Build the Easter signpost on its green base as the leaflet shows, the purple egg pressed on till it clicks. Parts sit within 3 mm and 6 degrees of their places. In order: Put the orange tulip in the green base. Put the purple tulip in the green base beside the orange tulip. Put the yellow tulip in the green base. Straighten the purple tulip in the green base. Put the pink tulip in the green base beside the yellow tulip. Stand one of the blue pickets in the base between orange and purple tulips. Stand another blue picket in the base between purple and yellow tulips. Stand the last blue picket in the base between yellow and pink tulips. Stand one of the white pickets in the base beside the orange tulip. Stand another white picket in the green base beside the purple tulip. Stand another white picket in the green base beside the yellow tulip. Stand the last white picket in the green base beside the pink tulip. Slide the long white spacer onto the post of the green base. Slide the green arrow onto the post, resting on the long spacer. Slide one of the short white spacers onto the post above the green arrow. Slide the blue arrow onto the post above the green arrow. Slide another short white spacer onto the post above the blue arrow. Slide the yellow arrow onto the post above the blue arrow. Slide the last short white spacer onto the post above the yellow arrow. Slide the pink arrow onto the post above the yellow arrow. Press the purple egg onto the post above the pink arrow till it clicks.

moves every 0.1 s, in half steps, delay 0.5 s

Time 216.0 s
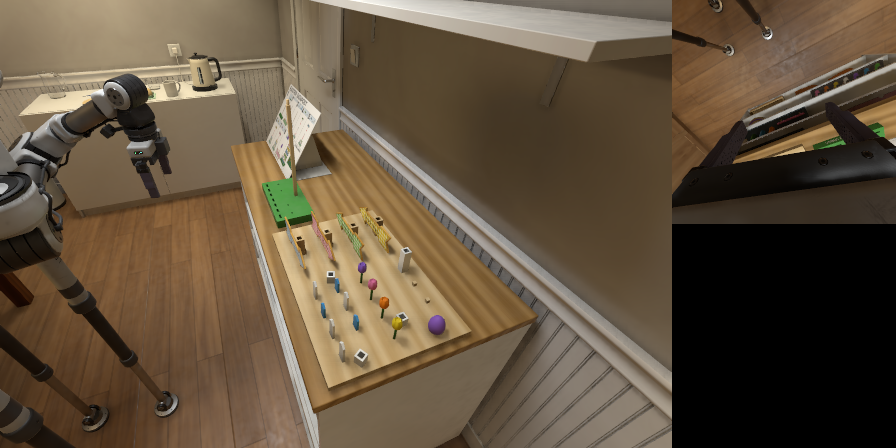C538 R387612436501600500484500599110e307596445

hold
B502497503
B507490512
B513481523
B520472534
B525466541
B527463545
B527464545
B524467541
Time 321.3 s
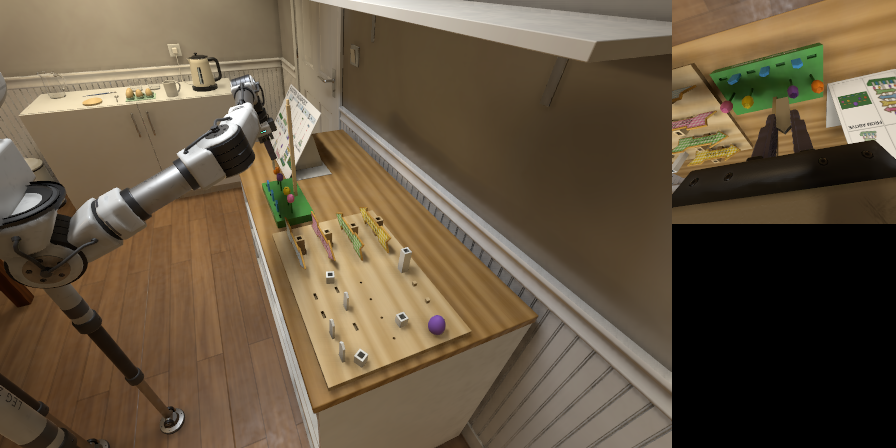C538 R448625504525596507465503594019e443575410

R497560501e503528503
R500532500e502512501
Re502508501
hold
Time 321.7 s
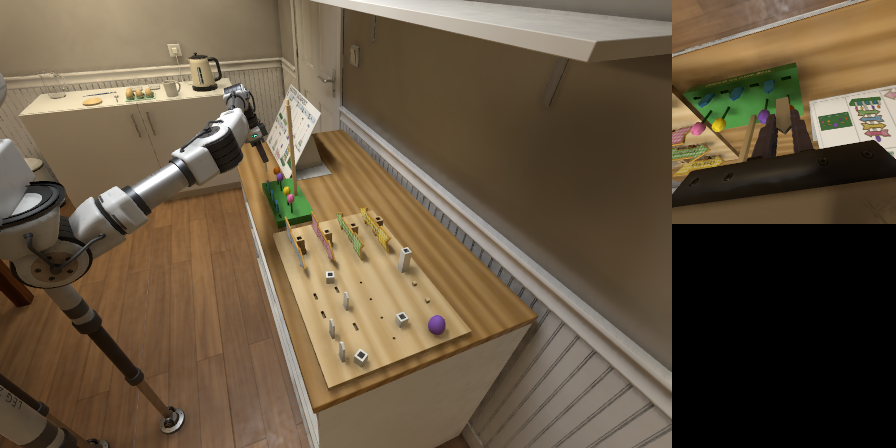C538 R439638516527596505465506594019e434583424

hold
hold
R501500498
R499504497
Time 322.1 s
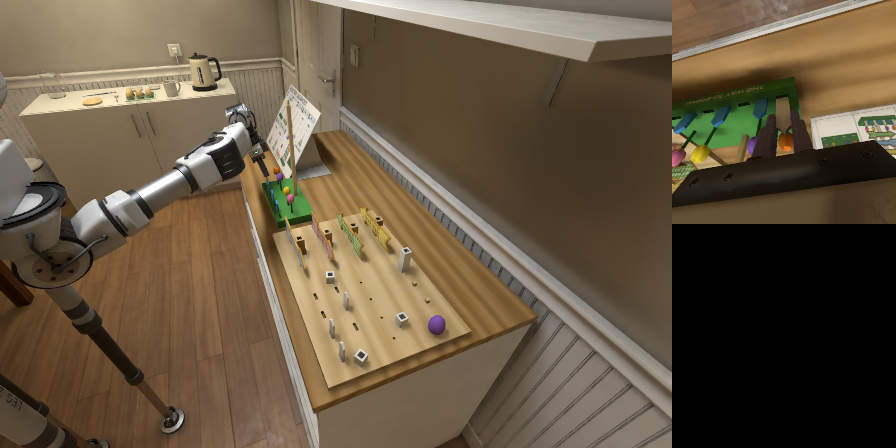C538 R438651517528596505465505593019e434589425

R500508500
R500512500
R500512500502500501500
R501516498504500501500
R501520498506500502500
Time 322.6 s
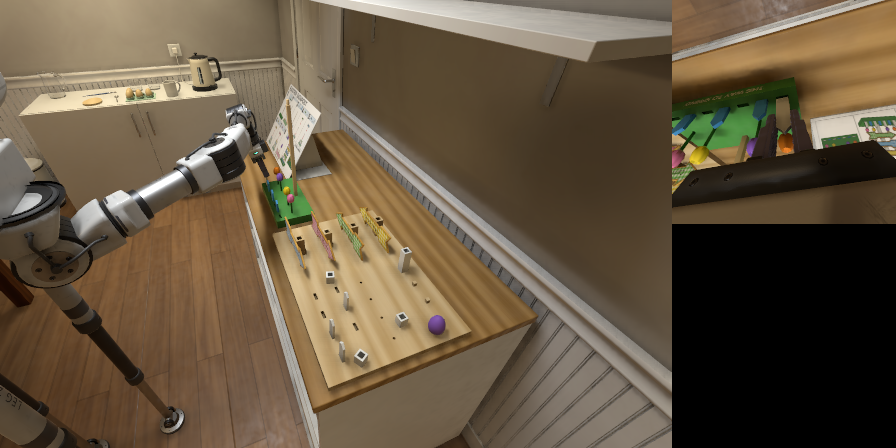C538 R438651517528596505465505593019e434589425

R503522499506500502500
hold
hold
hold
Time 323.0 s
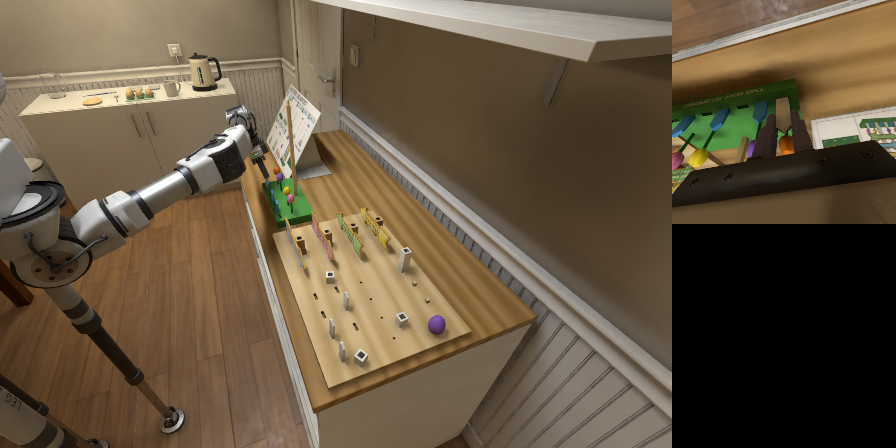C538 R438652517528596506465505593019e434590425

hold
R500502500500500500510
R500502500500500500508
hold
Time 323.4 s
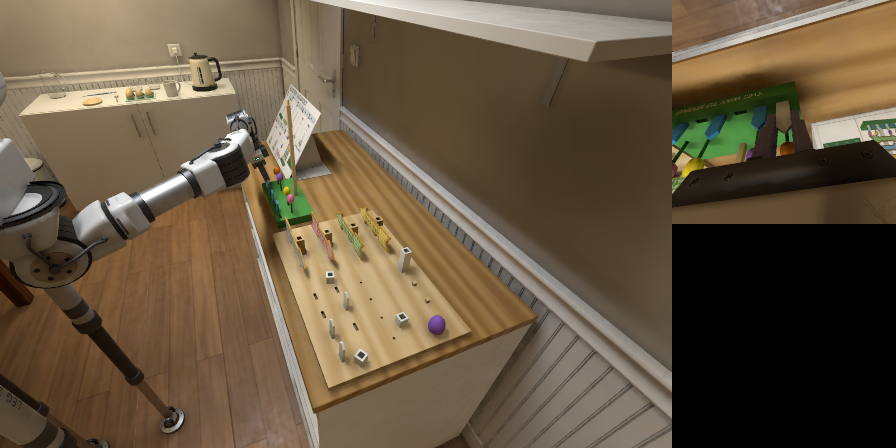C538 R438655517527596509464501593019e437591423

hold
hold
hold
R500498500
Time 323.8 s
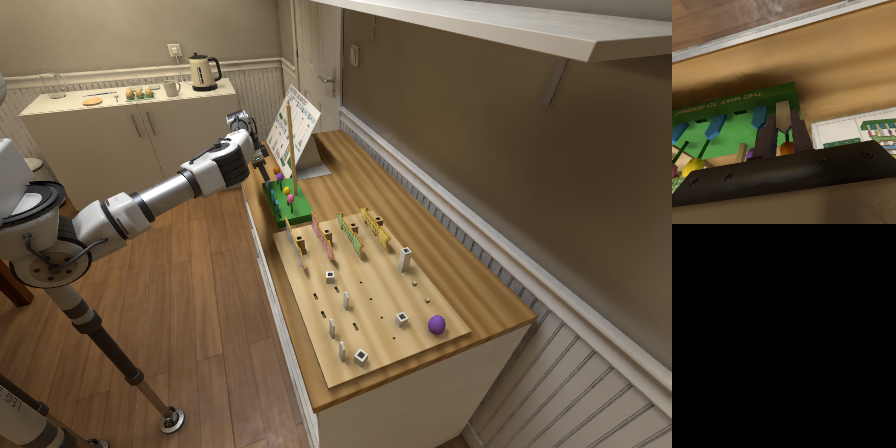C538 R438655517527596509465501593019e437591423

R500482500
R502458501e496472499
R503432499
R504416495
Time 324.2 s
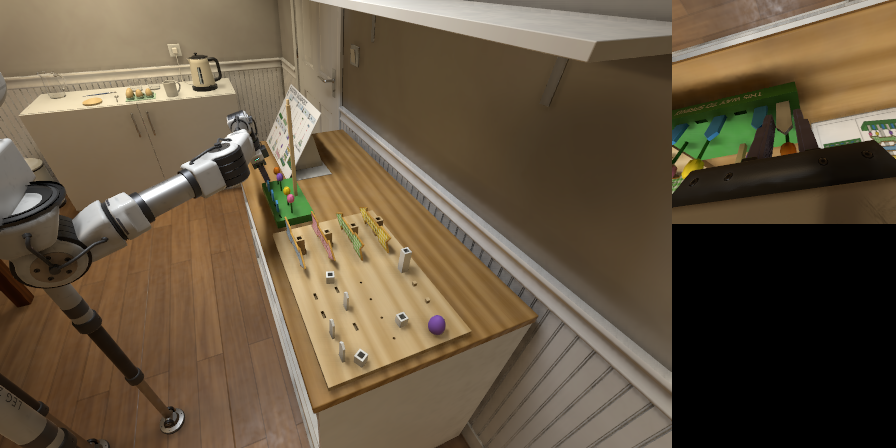C538 R438655517527596509465501593027e437591423

R507404485
R513396473e511448474
R524404449e527444452
R535422427e540446431
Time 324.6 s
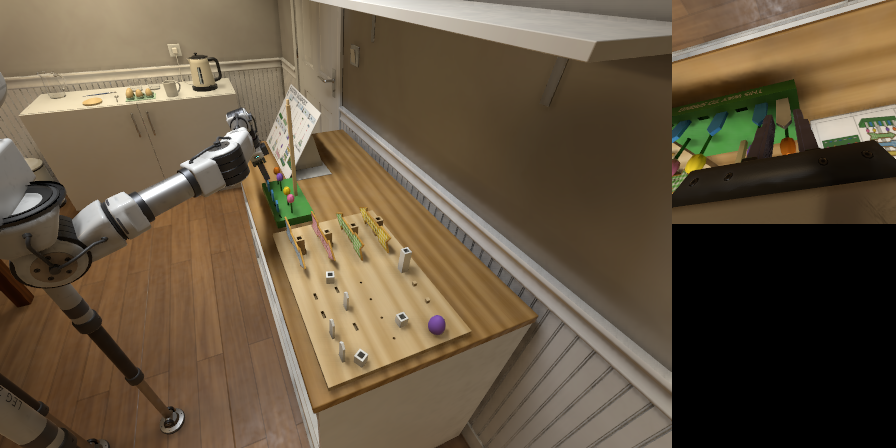C538 R438652517527596509465501594027e437589422

R544458407
R549488398
R551510393e559492395
R549516394e550494395
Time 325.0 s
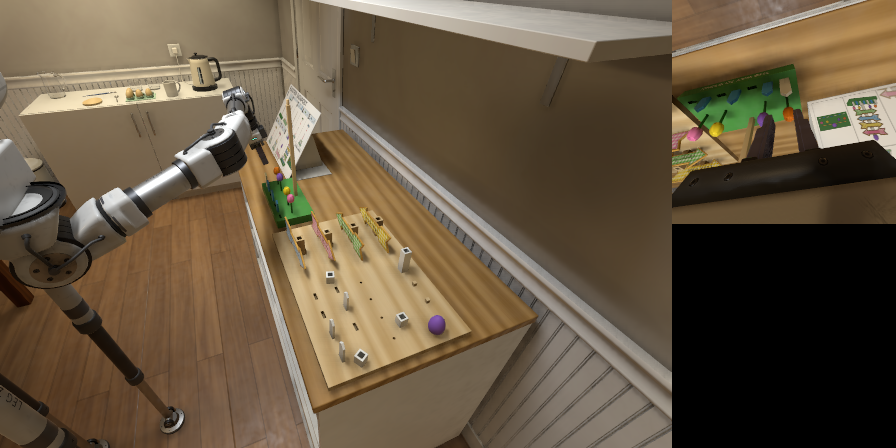C538 R440634514527596509465501594027e437580419

R547520391e543496392
R545520393e537502392
R545520391e530504392
R545520393499500502503e523504389
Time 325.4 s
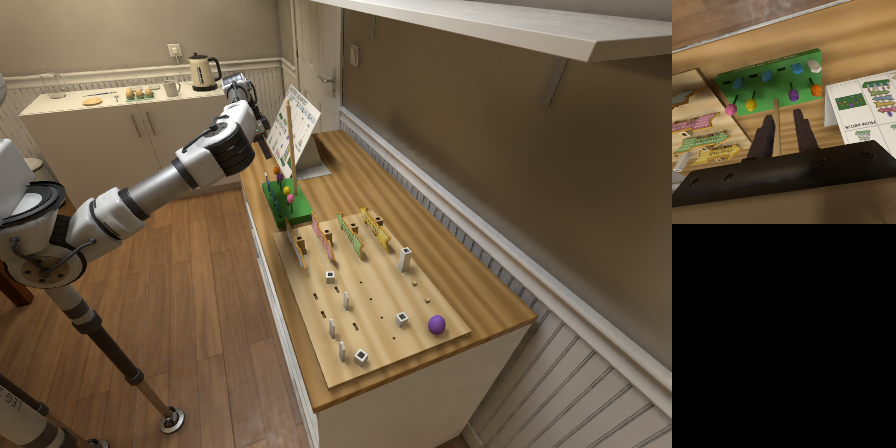C538 R447623497527596509465501594027e447573403

R545520393e516506389
R543520392e508506389
R543520392e502508389
R543522390e495512389
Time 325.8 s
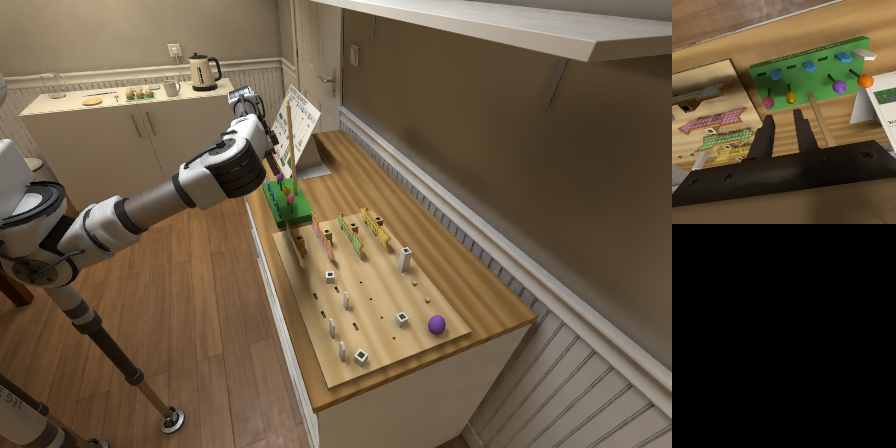C538 R457627476527596509465501594027e456572381

R543520390e488514391
R543520392e481514392
R542520394e475516392
R543520392e469518397
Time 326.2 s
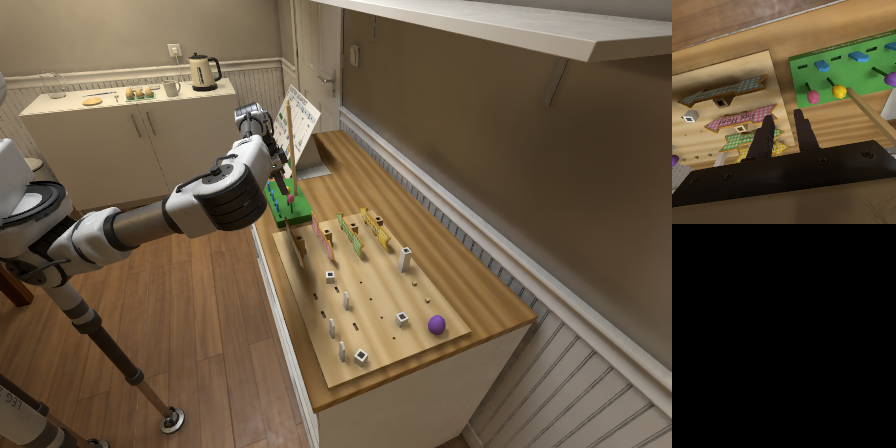C538 R465631454526596509464501593030e459573359

R543518392e464518399
R543518392e459518404
R541520391e454520406
R543522390e449518413
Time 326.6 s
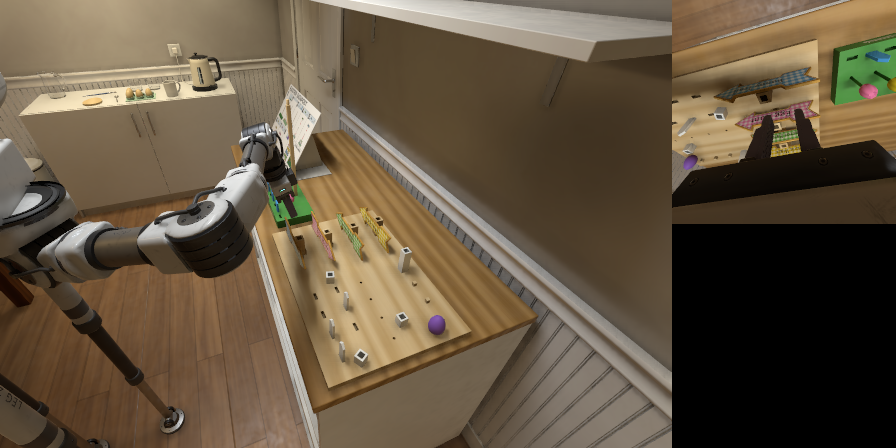C538 R473635432526596509464501593030e457576336

R543520392
R543520392
R543520392e445524431
R543520392501500498503e446518442
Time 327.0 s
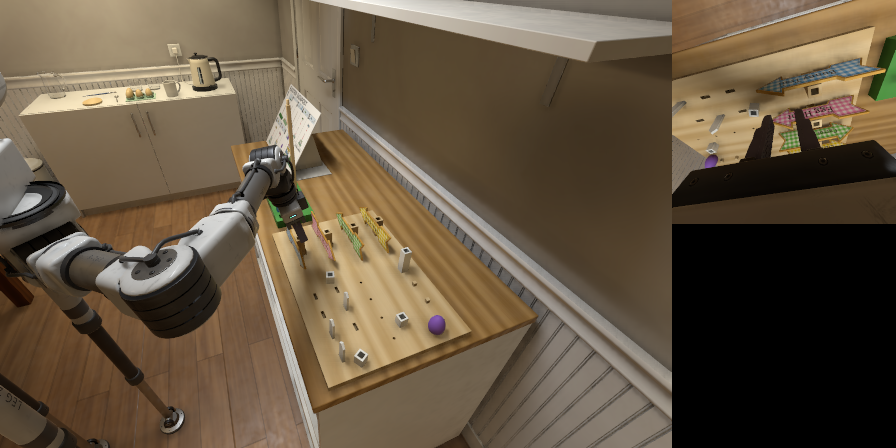C538 R481639410525596509464501593030e450579316

R542518394e448516449
R541518398e453520457
R535516415e464516469
R526512437
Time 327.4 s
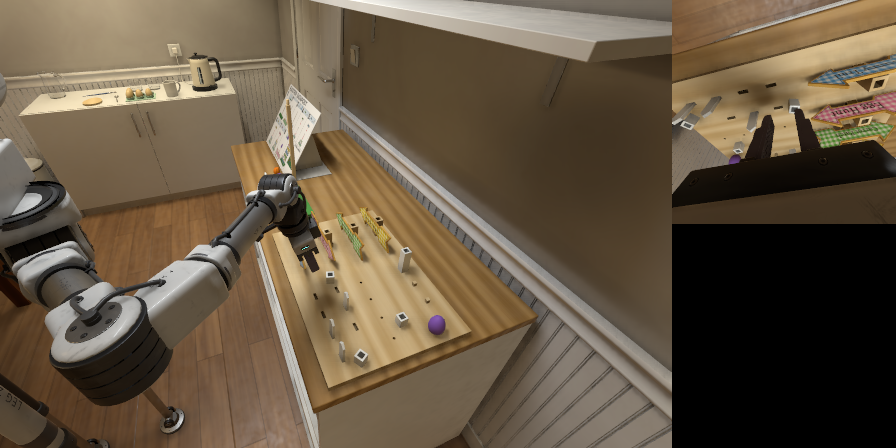C538 R490643388525596508464501593030e440584300

R513506467
R504504487
R501502498
R500500500
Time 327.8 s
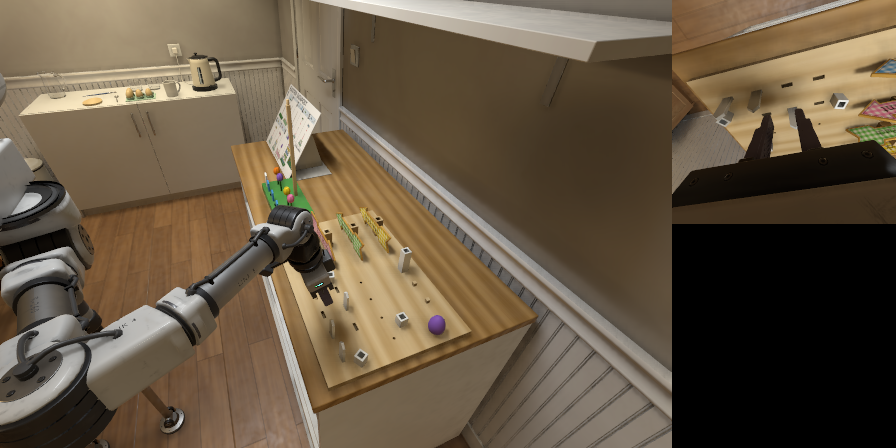C538 R498647366525596509464501593033e429588289

hold
hold
R500514500
R498530499
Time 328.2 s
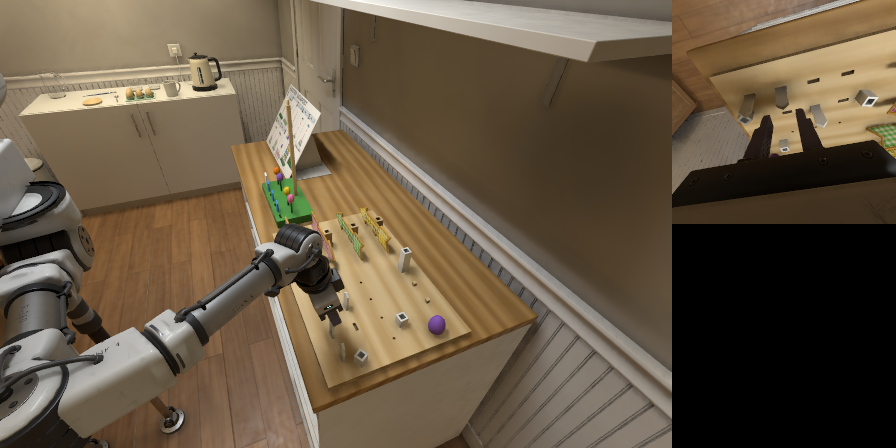C538 R501649358525596509464501593033e425590286

R497540501499502502500
R500540500
R500536500
R500530500e502510501
R499518502
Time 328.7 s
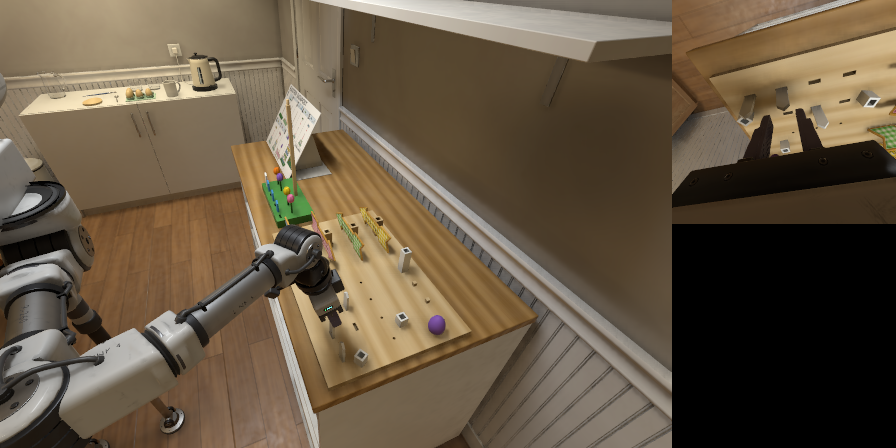C538 R501651358525596508464501593033e425590286

hold
hold
R501500498500500500467
hold
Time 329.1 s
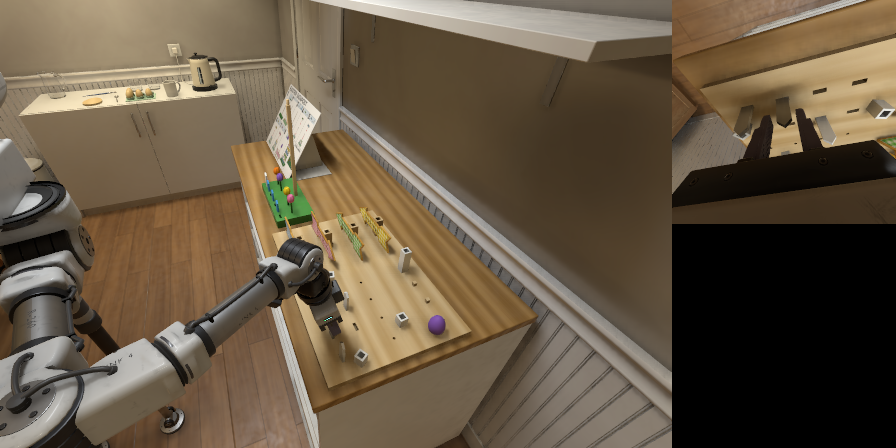C538 R501658357525597508465501594033e426595286

hold
hold
hold
hold
hold
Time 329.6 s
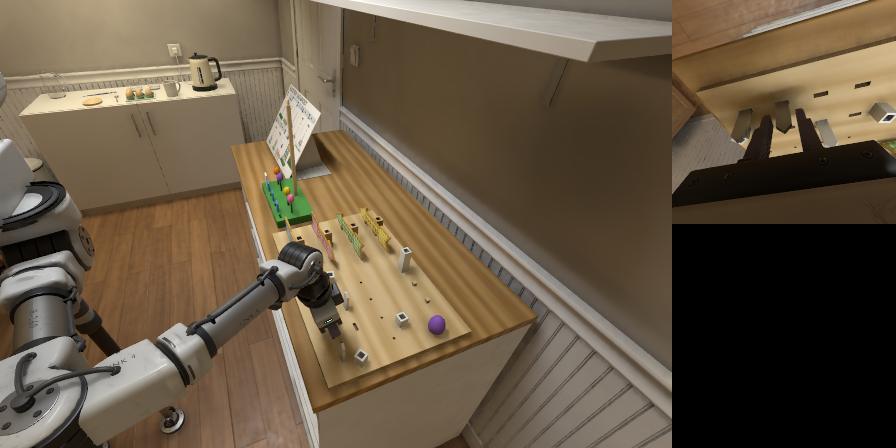C538 R501660358525597508465501594033e426595286

hold
R500476500
R497452503
R489432520
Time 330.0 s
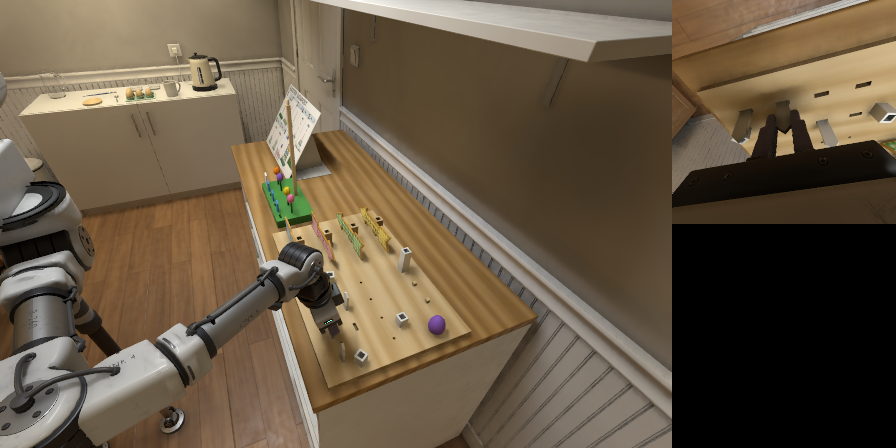C538 R501660357525597508465501594019e426595286

R480434540498500499500e512458515
R471440568e526456528
R460450588e536460537
R453462600e542468544
R452470604e548472552
R451476606e551472562
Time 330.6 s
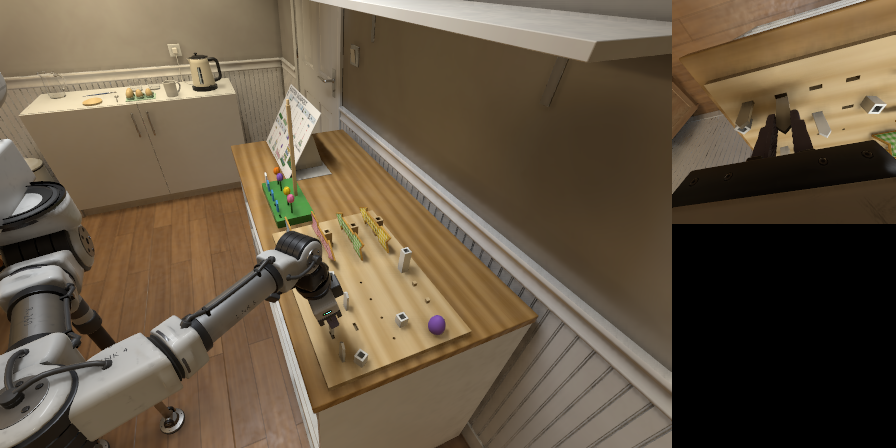C538 R500652359525597508465501594019e426592286

R451478606e551472568
R450480605498498499500e553476575
R451480606e551476581
R451482606e548474588
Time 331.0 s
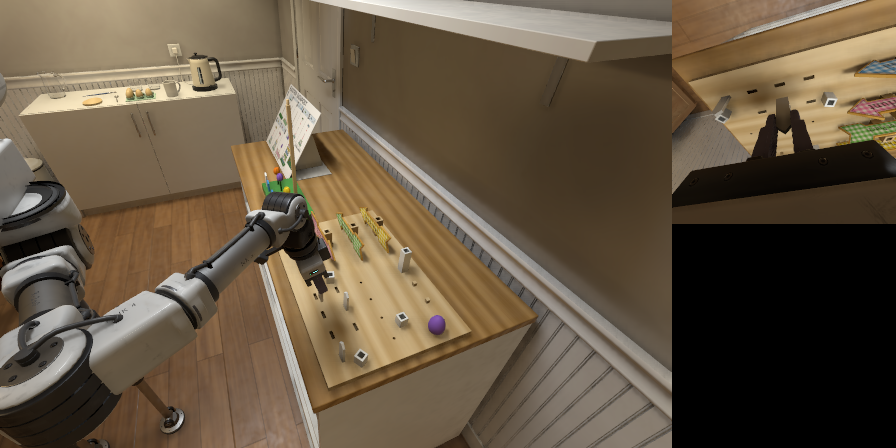C538 R493641375525596507465502594019e432583293

R451482606e545476593
R451482606500500500500e541478598
R451482606e535480603
R453482607e529482607
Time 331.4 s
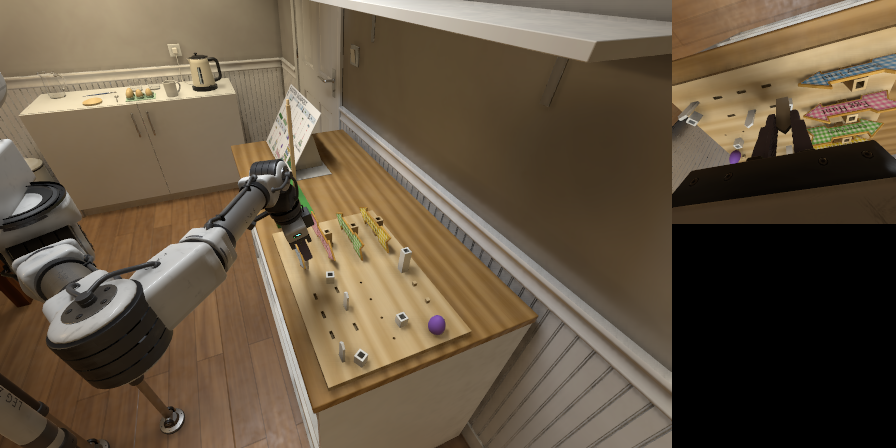C538 R484637396526596507465503594019e443578306

R453480607500500500500e531504610
R453480607e527516613
R455482607
R457482608
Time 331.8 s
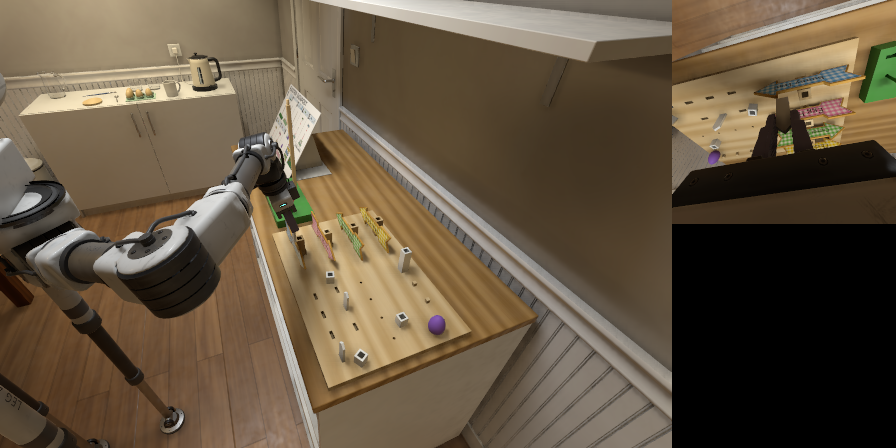C538 R474633418526596506465503594019e452573324

R457482608498500499500
R457482608e487490618
R458482611e478488615
R461482609e473492611
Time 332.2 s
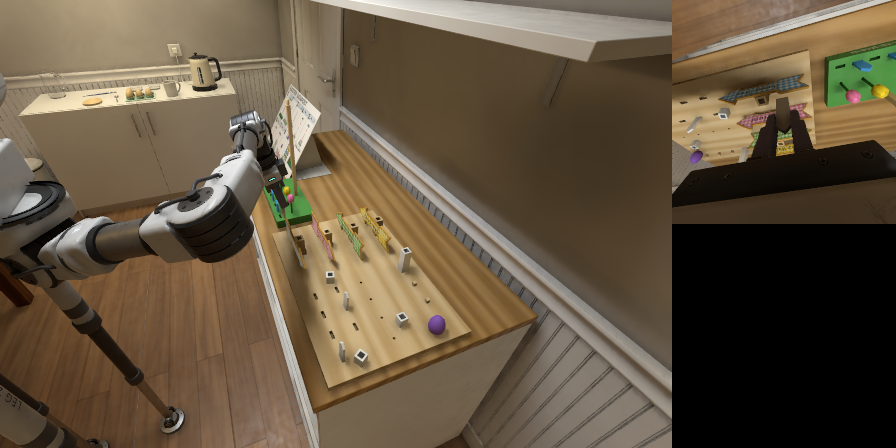C538 R465629440527596506465504594019e458573346

R463486610501498498500e467498611
R465500611e463508610
R466520607e460520607
R471550593e465534592
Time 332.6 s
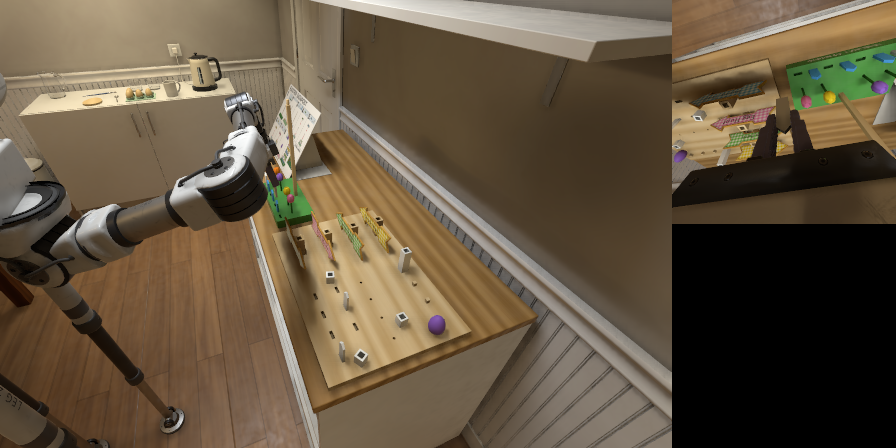C538 R457625462527596505465505594019e458572370

R477578575500500500500e471542573
R485600550
R492604529
R496590513
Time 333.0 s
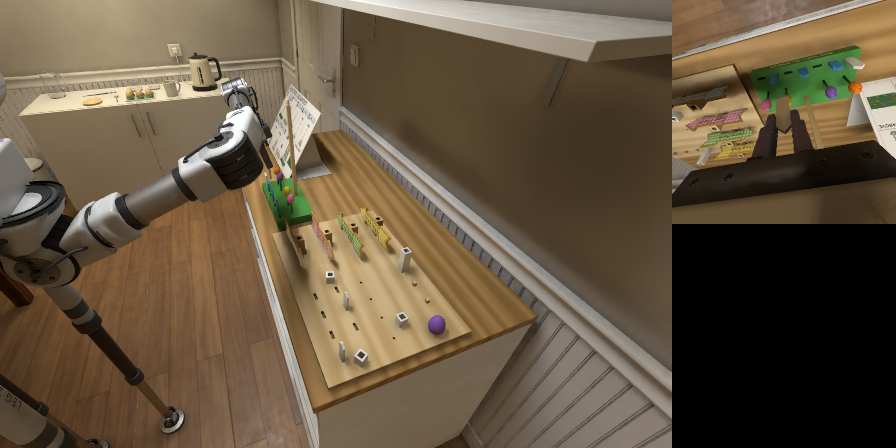C538 R449623484527596505465505593019e452571392

R499564504
R500534500
hold
hold
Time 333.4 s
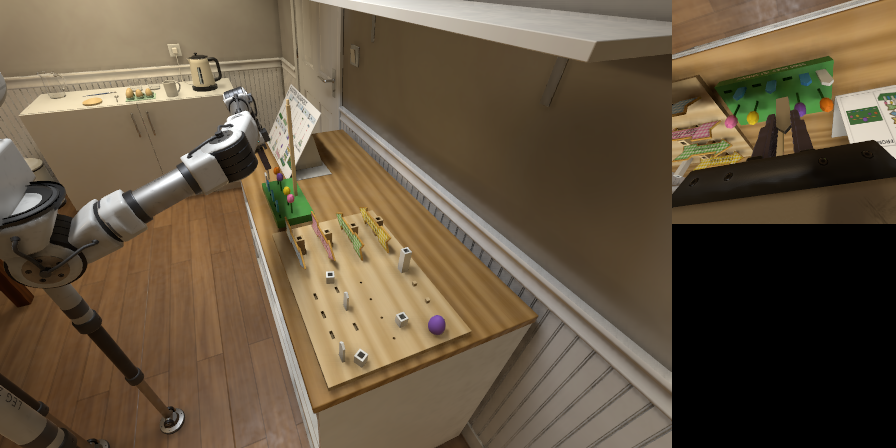C538 R445636500527596504465506593019e446579408

hold
R501506498e499498502
R503514499498500499500e497496501
R503516499e499504502
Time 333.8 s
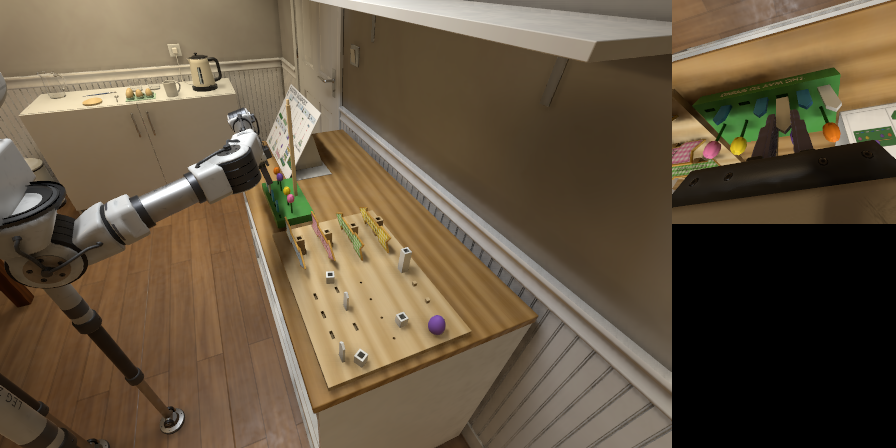C538 R444650501528596505465506593019e447587410

R502514501e500506500
R500512500502500501500
R501514498506500502500
R501514498508500503500
R501512498506500502500
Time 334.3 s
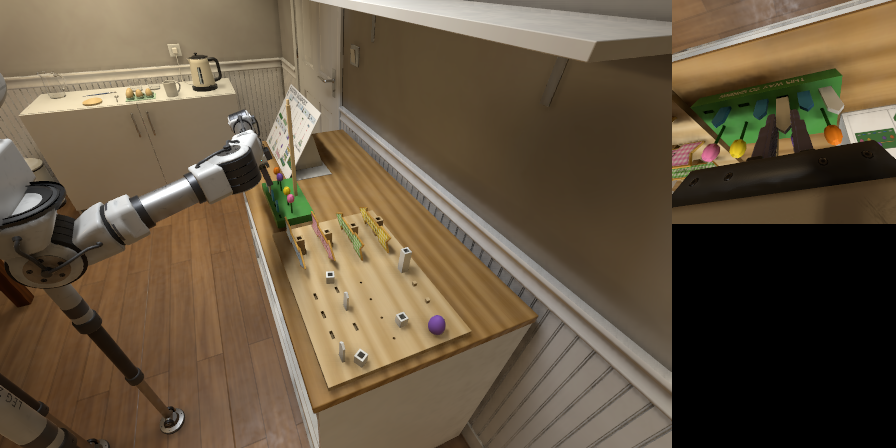C538 R444651501528596505465506593019e446587410

hold
hold
hold
R502502501500500500510
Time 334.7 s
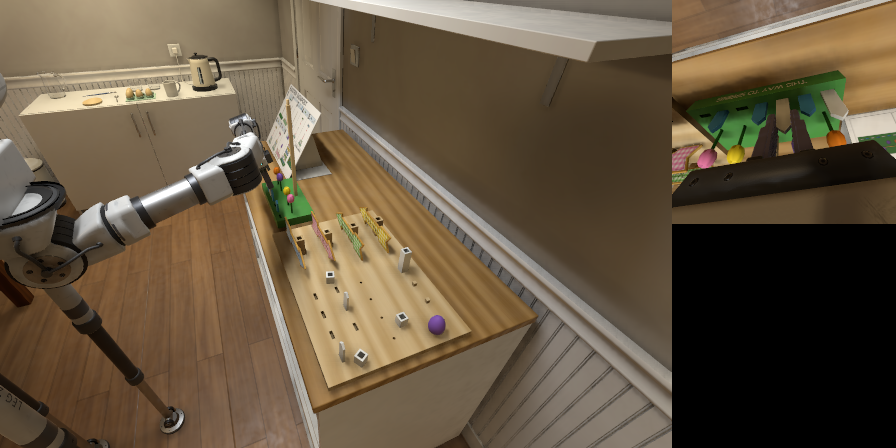C538 R444654501527596506464505593019e447588410

R502502501502500501508
hold
R500500500500500500500
R500490500
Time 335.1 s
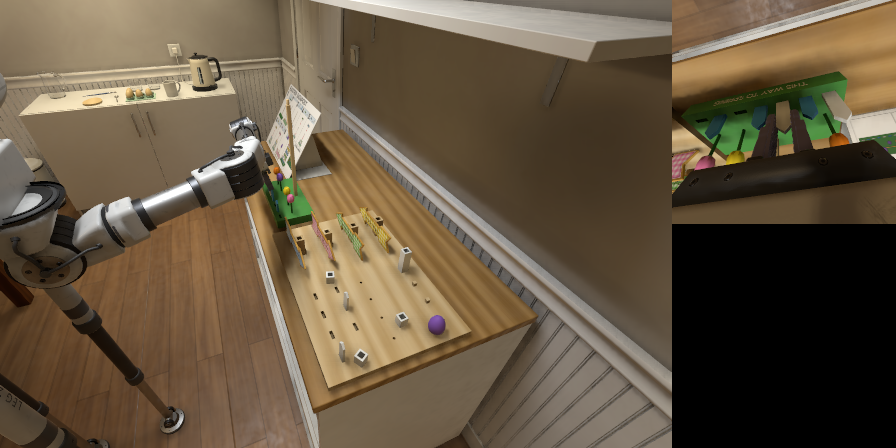C538 R445655501527596508464502593019e448589408

R500470500
R501446498
R503426497e496458492
R506414489
R514404477
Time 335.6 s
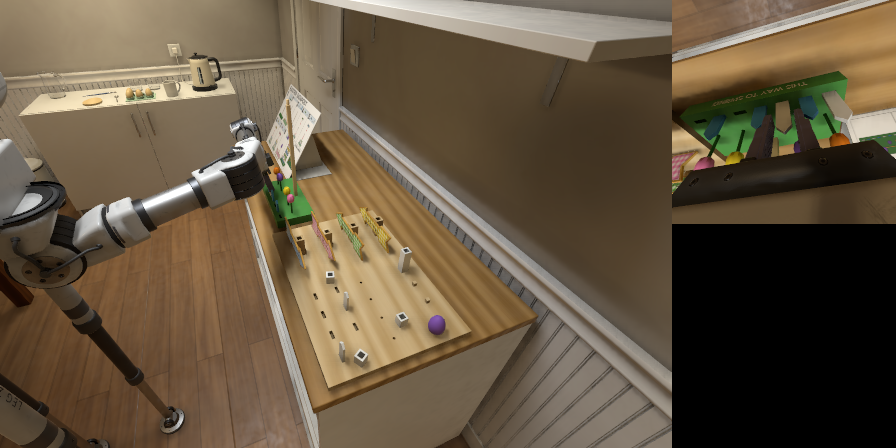C538 R445656501526596509464501593027e448590408

R524412455
R537438428e528462429
R546472408e538474407
R549496398e539486397
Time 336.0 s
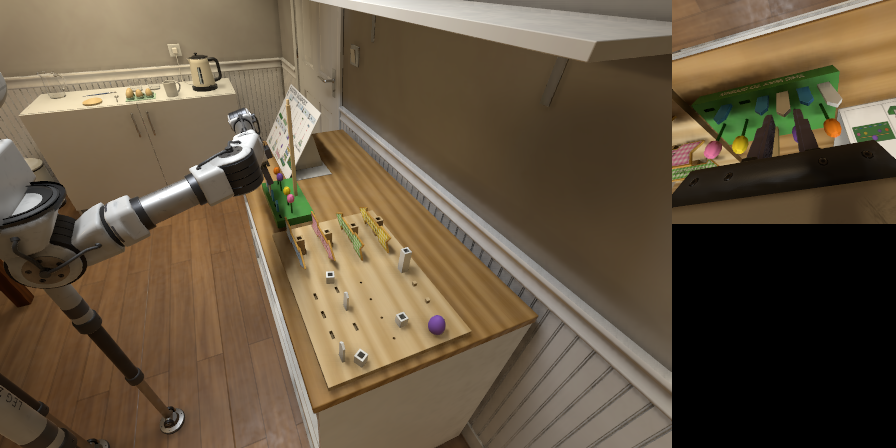C538 R445646500526596509464502593027e448585407

R548508396e536496394
R546510395e530500392
R544510395e523500389
R545512393e516502389
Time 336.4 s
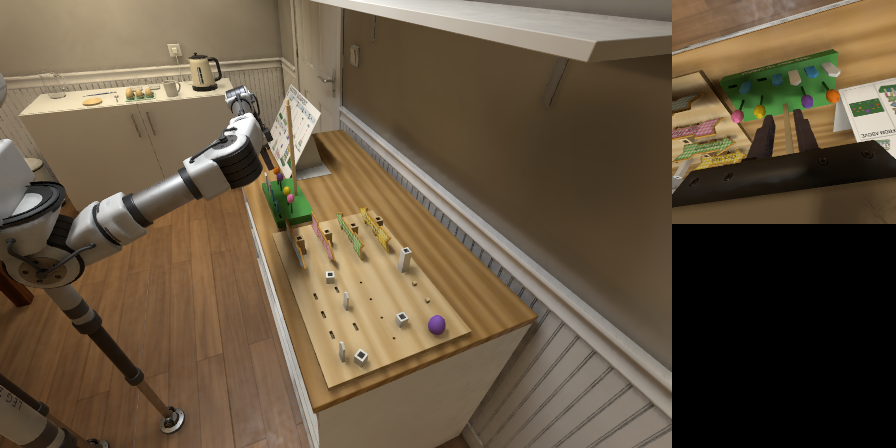C538 R449630492526596509464501593027e451576398

R542510394500500500503e510504389
R542510394e504506389
R542512394e495508389
R543512392e488510391
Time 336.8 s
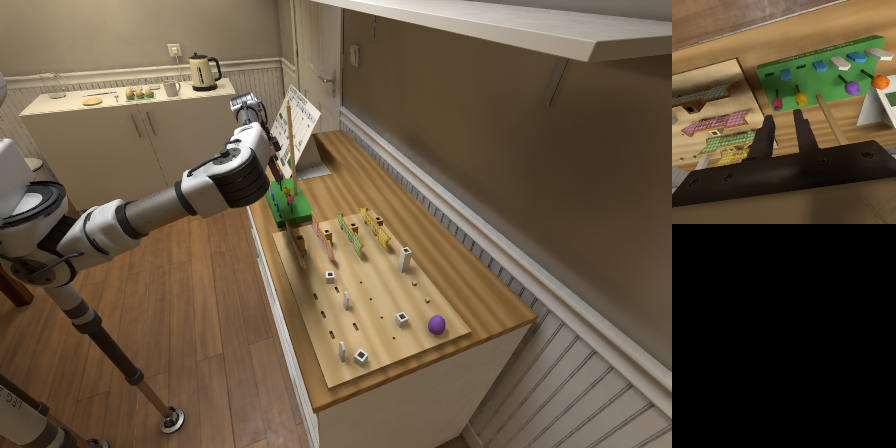C538 R458630471526596509464501593027e458575377

R542510394e483512393
R542510394e477512393
R543510392e471512399
R543512392e464514399
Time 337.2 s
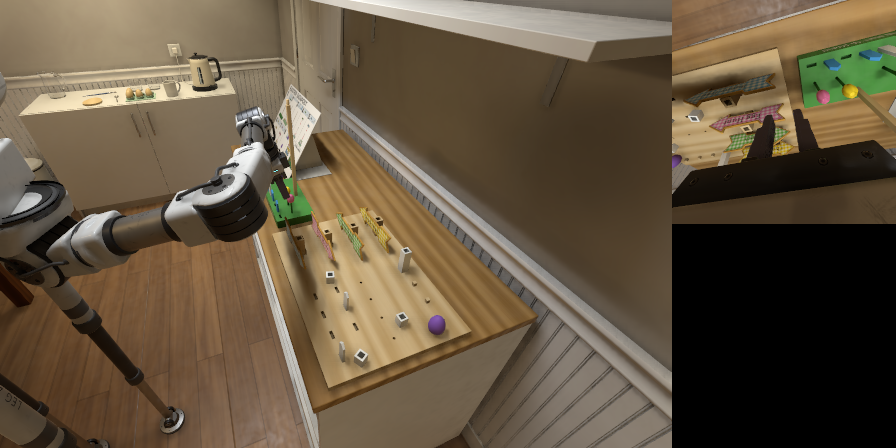C538 R467632450526596509464501593029e460575355

R542510394e461516404
R542510394e455518407
R542510394e452518412
R543512392e449518419
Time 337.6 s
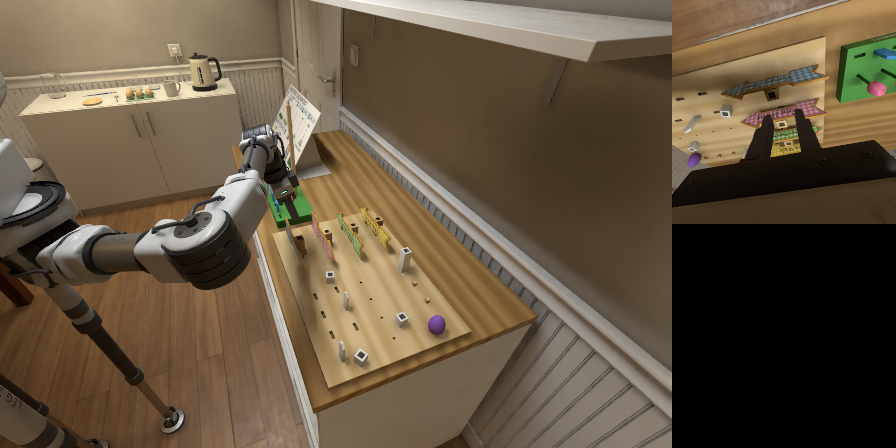C538 R475634428526596509464501593030e457577333

R542512394e447518425
R542512394e445518431
R542510394500500500500e445518437
R543510392e447520444
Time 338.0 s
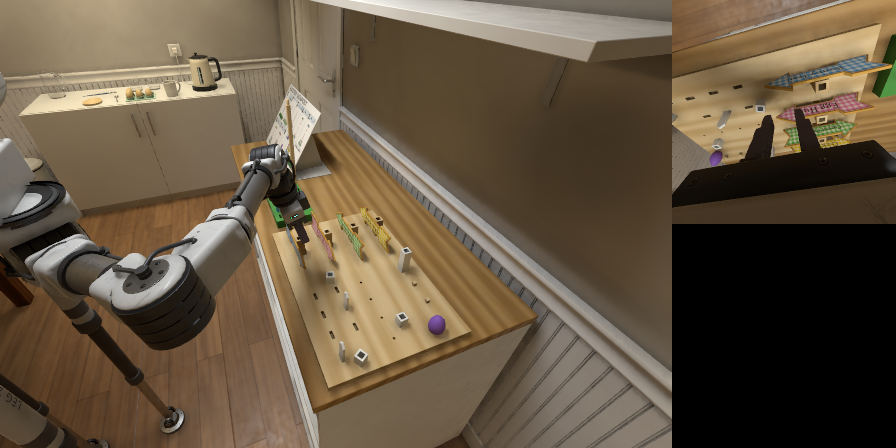C538 R483637407526596508464501593030e449581313

R542514394e451520452
R542518394e453524457
R542520396e459522465
R540524400e463520471
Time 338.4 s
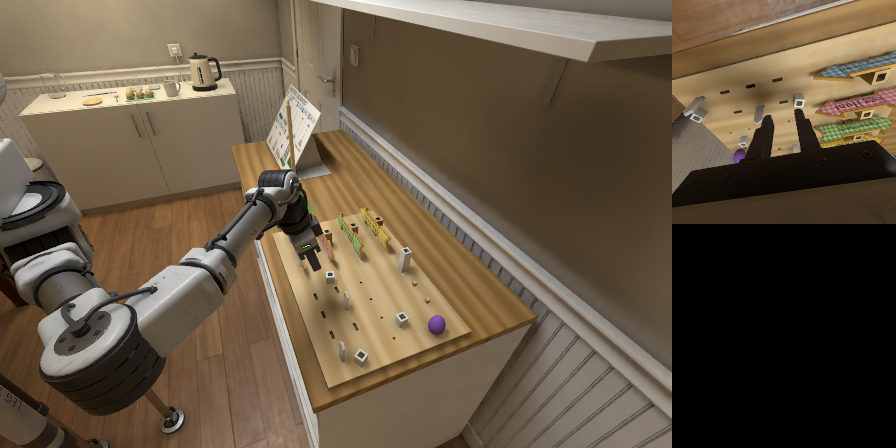C538 R491639385525596508464501593030e438585298

R534528412e470518477
R524532436
R515530463
hold
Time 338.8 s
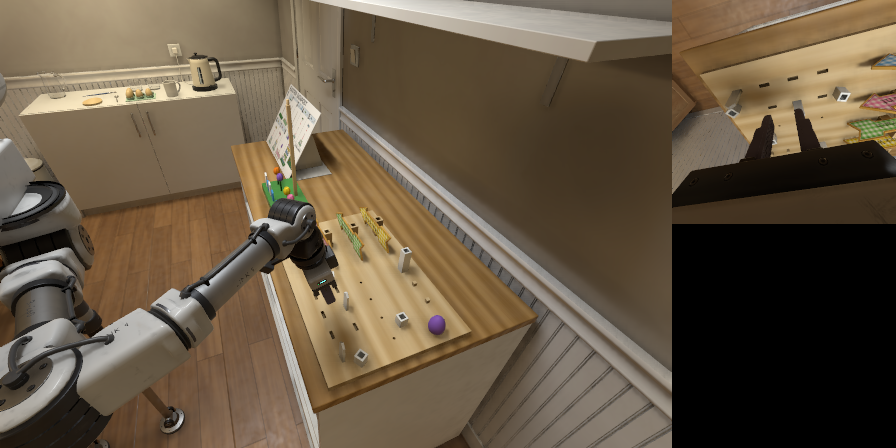C538 R499642363525597508464501593030e428589288

hold
R499500502
hold
hold
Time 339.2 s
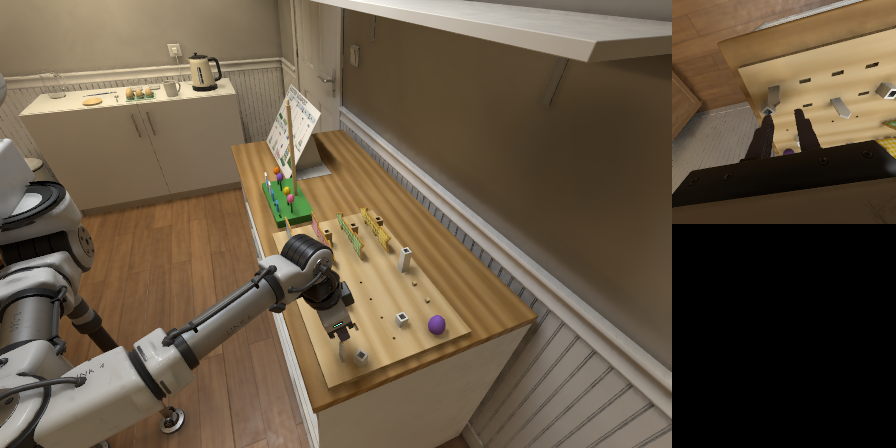C538 R505647346524597508464501593030e421593283

R500510500
R498524499500502500500
R498536499
R500540500500502500500
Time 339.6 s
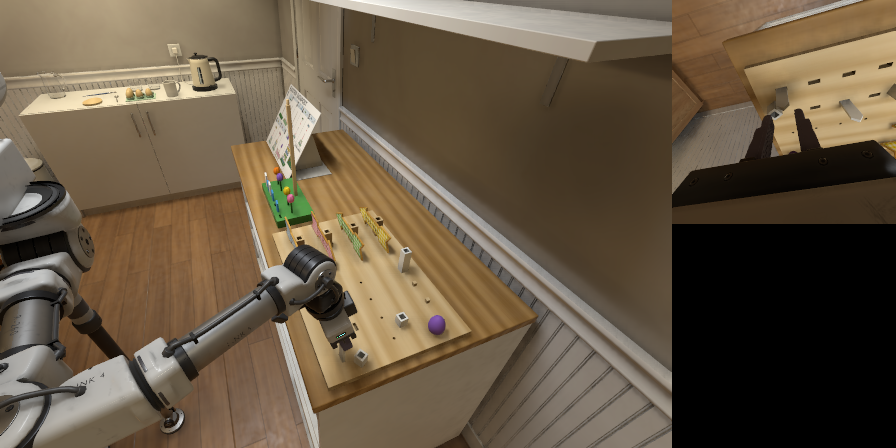C538 R506649344525597508464502593030e421595282

R500538500500502500500
R500532500
R500520500
Re500498500
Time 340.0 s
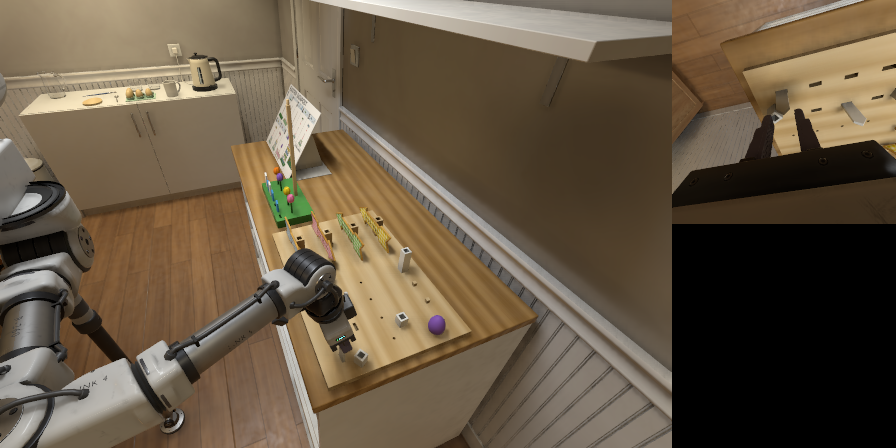C538 R506652344525597508465502594030e421596282

hold
R500500500500500500470
hold
R500500500
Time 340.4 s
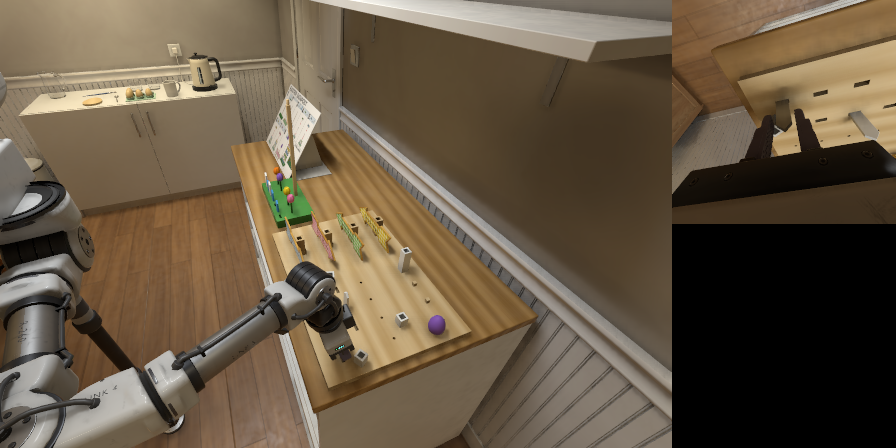C538 R506660344525597507465502594030e421600282

hold
hold
hold
hold
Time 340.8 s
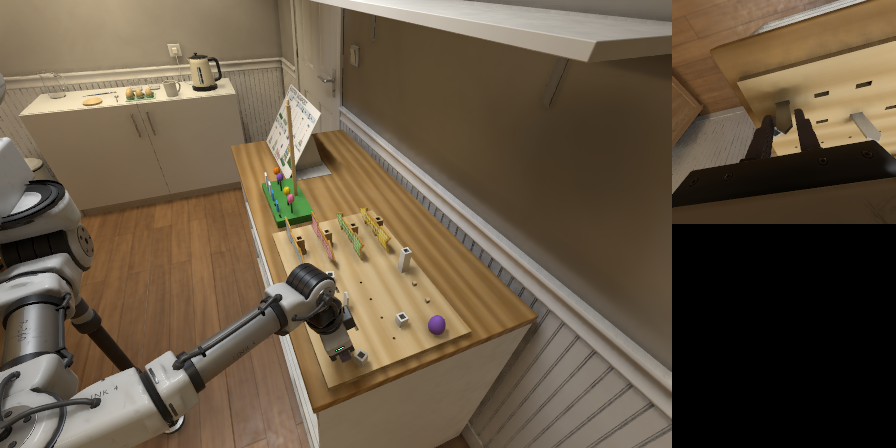C538 R506660344525597507465502594030e421600282

hold
R500476500
R499450502
R494428511e501462503
R487424527e508454509
R478428554e518456517
R469438578498500499500e528460524
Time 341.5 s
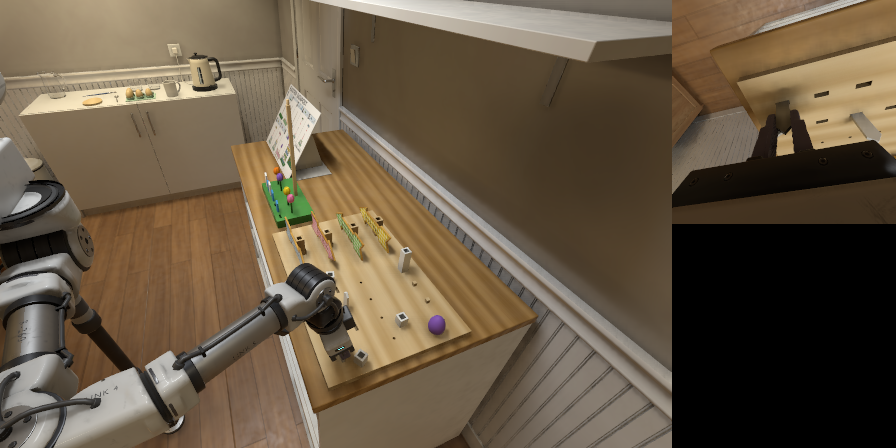C538 R506660344525597507465502594019e421600282

R463452597e536464531
R458466604e542470537
R458478606e545472543
R458484606e549476548
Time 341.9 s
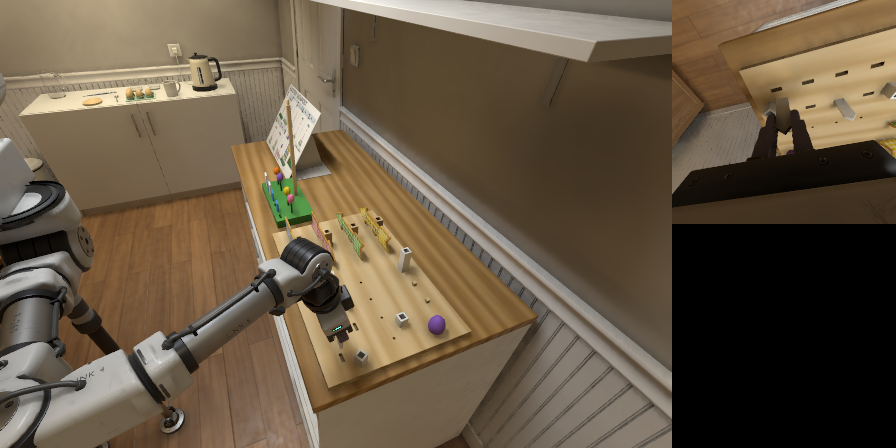C538 R504646347525597507466502594019e421593283

R459490609500498500500e553478556
R458492611e555480563
R457494610e555482569
R457494610e553482575
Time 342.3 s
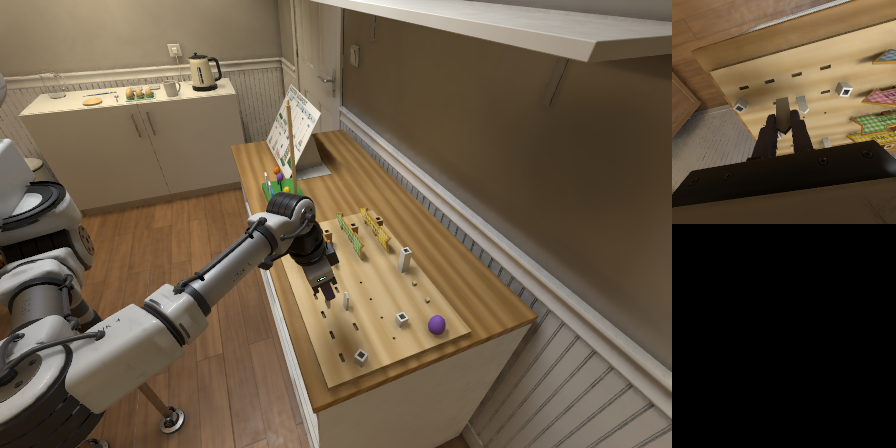C538 R497637366526596506466503594019e428586288

R457494608500500500500e551480581
R457494608e549482586
R457494608e546484594
R459494609500500500500e543486599
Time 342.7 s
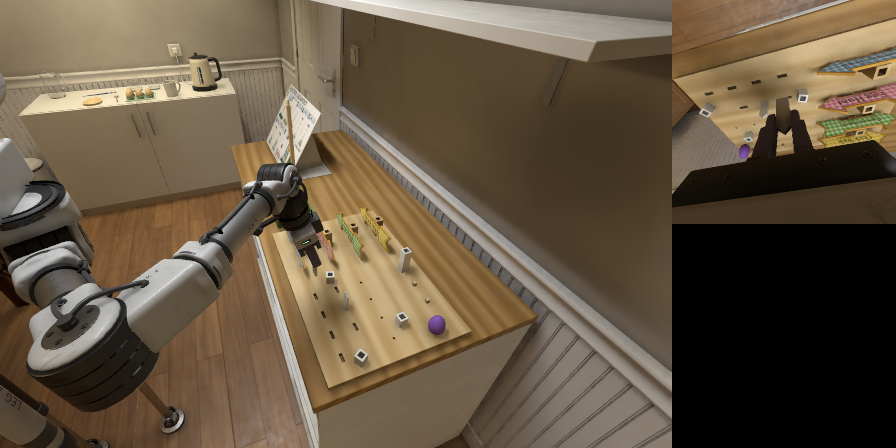C538 R489635388526596506465503594019e438581299

R459494609e536486605
R459494609e529486607
R457494608501498498500e522488609
R457494608e517492611
